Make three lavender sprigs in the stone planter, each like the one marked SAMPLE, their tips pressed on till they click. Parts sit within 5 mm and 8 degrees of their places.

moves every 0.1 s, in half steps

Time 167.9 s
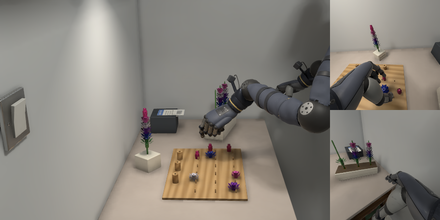C518 R607636678455586478452497587096t515488623i521606624m504606625r487607622l472604602e721603679 L531640614484590539593500538030t515485624i515422626m506457574r490460566l478461560e594597531

L495556460498480500500
L498546480
L499530494500498500500
L500514500
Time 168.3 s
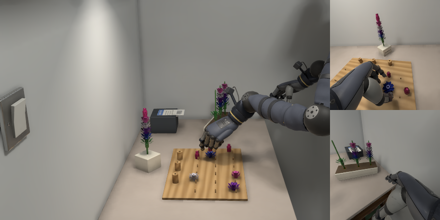C518 R607636678455586478452497587096t515488623i521606624m504606625r487607622l472604602e721603678 L530649610481591538590500543030t515485624i515422626m506457574r490460566l478461560e599599530

hold
hold
hold
L502518500
L502534500
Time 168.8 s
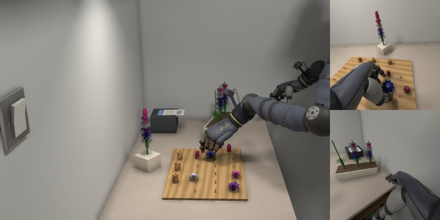C518 R607636678455586478452497587096t515488623i521606624m504606625r487607622l472604602e721603678 L531652610482591538590500543030t515485624i515422626m506457574r490460566l478461560e599600531

L502532500
L500522500
L500512500
hold
